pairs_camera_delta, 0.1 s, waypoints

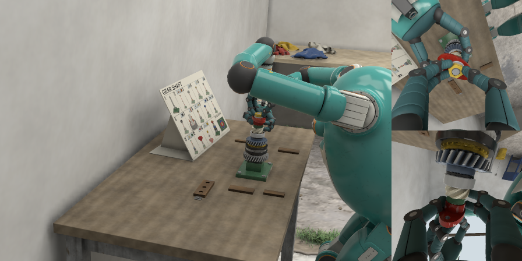R 227 -24 1913, -15 41 -90, 96 28 -4, 33, tips 0 -27 146, 12 26 146, -12 20 144. L 230 -63 1898, -3 95 32, 66 26 -71, 17, tips 0 17 143, 12 -16 145, -12 -19 145. Camera 766, 3 -95 -32

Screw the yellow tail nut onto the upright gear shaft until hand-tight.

R: position x=+0 y=-2 z=+3 rotation rx=+0.0 ry=+0.1 rz=+0.7 grip=-14 thumb thumb_x=+0 thumb_y=+35 thumb_z=-17 index index_x=+0 index_y=-30 index_z=-11 middle middle_x=+0 middle_y=-21 middle_z=-8 | L: position x=-4 y=+1 z=-2 rotation rx=+0.6 ry=-27.6 rz=-9.1 grip=-17 thumb thumb_x=+0 thumb_y=-28 thumb_z=-15 index index_x=+0 index_y=+24 index_z=-11 middle middle_x=+0 middle_y=+21 middle_z=-9
